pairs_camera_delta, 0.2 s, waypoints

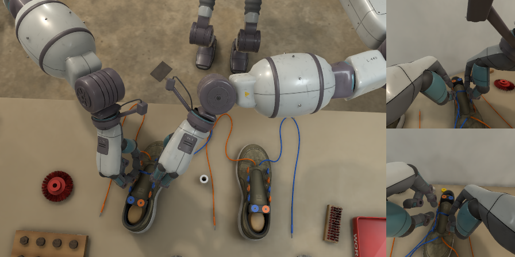R -149 110 908, 38 39 84, -41 88 -23, 0, tips 24 48 134, 28 64 136, 9 55 79. L -90 108 867, -45 47 76, 19 -78 60, 2, tips 22 -41 153, 24 -73 154, 9 -55 92. Base. Camera 1023, -1 -27 -96

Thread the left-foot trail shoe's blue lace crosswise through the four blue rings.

R: position x=+0 y=+0 z=+0 rotation rx=+0.0 ry=-0.1 rz=+0.0 grip=+1 thumb thumb_x=+2 thumb_y=+10 thumb_z=-5 index index_x=+2 index_y=-9 index_z=-6 middle middle_x=+0 middle_y=+0 middle_z=+0 | L: position x=-7 y=+2 z=+7 rotation rx=+0.1 ry=+0.0 rz=+0.0 grip=-2 thumb thumb_x=+1 thumb_y=-3 thumb_z=-1 index index_x=+1 index_y=+2 index_z=-1 middle middle_x=+0 middle_y=+0 middle_z=-2 | base forward=+0 left=+0 turn_left=+0.0
